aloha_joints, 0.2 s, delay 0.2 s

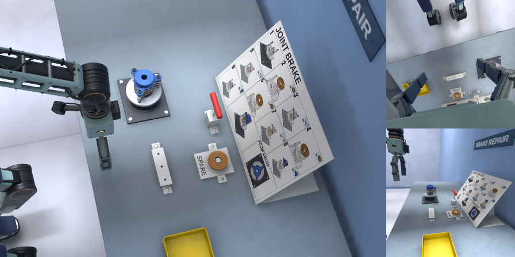R joints 1 9 -4 111 1 60 -6, 440 -36 1054, 0 0 -100, 0 100 0, 138. Torso joints 353. Base. Camera 392 -637 2384, 19 39 -90, 96 -25 9
[0.022, 0.160, -0.072, 1.931, 0.013, 1.052, -0.100, 1.00, 0.353, 0.000, 0.000, 0.000]

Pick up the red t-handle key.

[0.021, 0.168, -0.072, 1.922, 0.013, 1.054, -0.099, 1.00, 0.353, 0.012, 0.001, 0.000]
